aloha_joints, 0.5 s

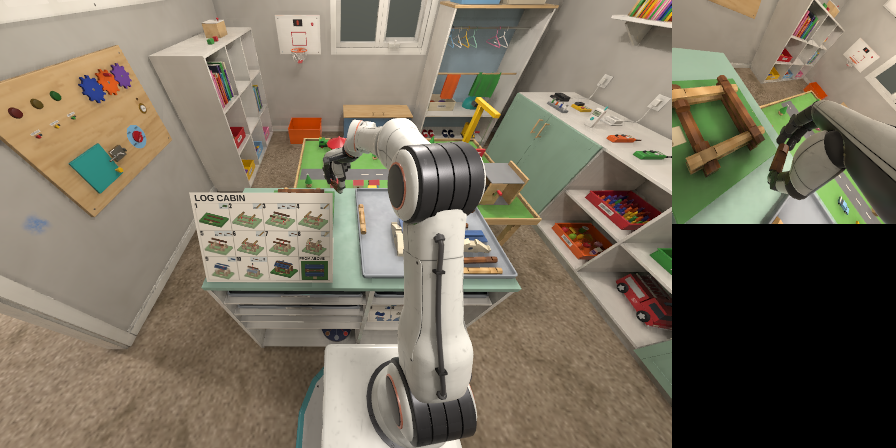R joints -8 29 85 11 38 -44, 761 158 115, 0 -1 -100, 89 46 0, 51, tips 21 29 177, 34 102 178, 9 102 178, -14 60 80, -31 60 72. Torso joints 427. Base. Head 0 48. Camera 21 157 692, 67 0 -74, 0 -100 0
[-0.135, 0.503, 1.484, 0.194, 0.659, -0.762, 0.38, 0.021, 0.029, 0.177, 0.034, 0.102, 0.178, 0.009, 0.102, 0.178, -0.014, 0.060, 0.080, -0.031, 0.060, 0.072, 0.427, 0.000, 0.000, 0.000, 0.001, 0.837]

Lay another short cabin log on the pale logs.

[-0.194, 0.554, 1.400, 0.346, 0.839, -1.195, 0.27, 0.022, 0.039, 0.175, 0.033, 0.098, 0.177, 0.009, 0.096, 0.176, -0.015, 0.060, 0.080, -0.031, 0.060, 0.072, 0.427, 0.000, 0.000, 0.000, -0.001, 0.836]
